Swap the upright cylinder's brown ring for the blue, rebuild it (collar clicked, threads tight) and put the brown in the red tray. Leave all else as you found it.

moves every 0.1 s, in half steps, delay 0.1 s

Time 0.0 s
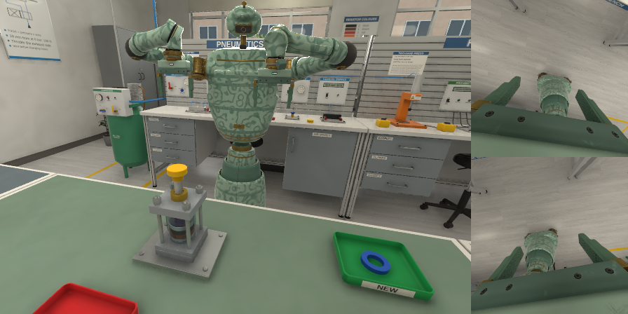C521 R443526471500600500401500515110e388479519 L534531450500600500401500515110e602484474

hold
R502500502
R504502504502502496500
R510508505504506492500 L500498502
R518514509505512486500e494508502
R529516513509516480500e492510506
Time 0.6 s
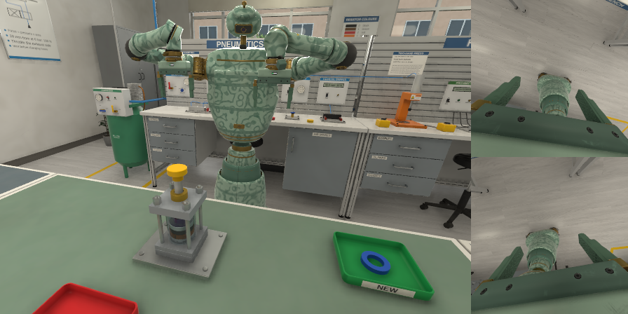C521 R444527472504600502402504518110e388481519 L534531450500600500401500515110e602484474

R535518514513522473500e490520506
R543520516516528467500e488522509
R551518520520536461500e487524513
R559512519526542457500e485530515
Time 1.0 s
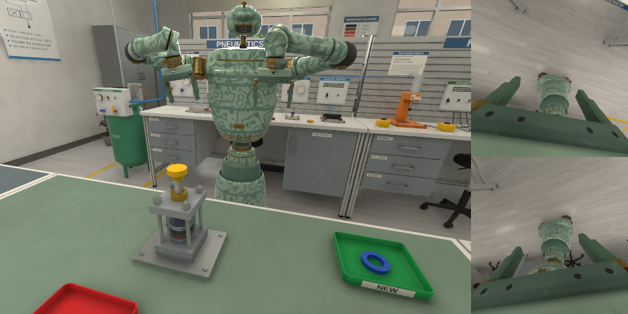C521 R453532475526596510410521537110e385485520 L534531450500600500401500515110e602484474

R563502517532550452500e485536515
R565494511541558448500e483536519
R562482501549566443500e483536523
R558472489557572443500e485536523
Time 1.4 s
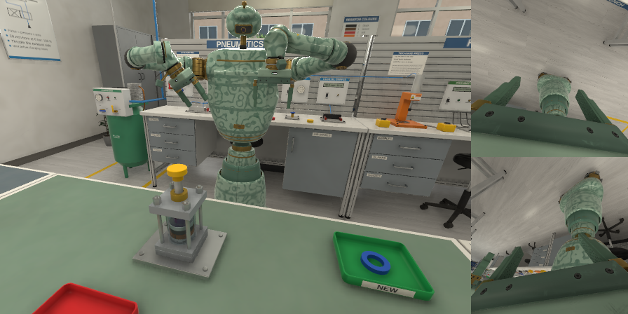C521 R466532478563576516443531576110e382492524 L534531450500600500401500515110e602484474

R545466476567576443500e485538525
R528464457577580440500e484538531
R507466440585584440500e484536535
R482476425593586439500e484534537
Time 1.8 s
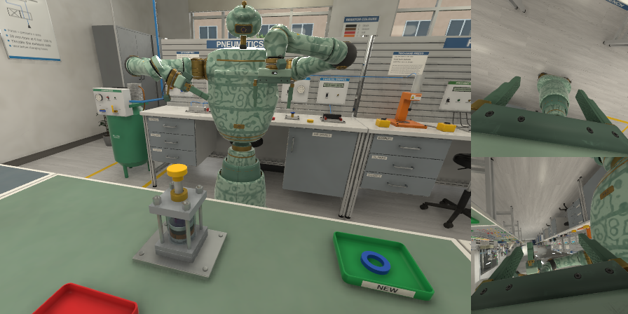C521 R474524471593537500503492600110e379500530 L534531450500600500401500515110e602484474

R458494416597586437500e486532539
R434518411601584437500
R414542416603584437500
R398568429603584437500
